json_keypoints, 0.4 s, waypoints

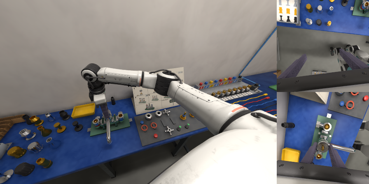R 528 -47 137, 0 0 -100, -99 14 0, 45. L 319 360 312, 0 0 -100, 0 -100 0, 128. Base. Head -30 40. Camera 143 -42 577, 66 -38 -64, -50 -87 0
{"right": {"points": [528.2, -47.2, 257.3, 560.7, -52.1, 137.4, 495.9, -42.7, 137.3]}, "left": {"points": [319.4, 359.7, 431.5, 319.6, 285.7, 311.5, 319.3, 433.7, 311.5]}, "base": [0.0, 0.0, 0.000], "head": [-0.521, 0.699]}

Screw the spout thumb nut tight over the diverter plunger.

{"right": {"points": [528.4, -47.2, 256.5, 544.0, -72.9, 136.6, 512.6, -21.9, 136.5]}, "left": {"points": [319.4, 359.6, 431.7, 319.6, 285.6, 311.7, 319.3, 433.6, 311.6]}, "head": [-0.519, 0.699]}
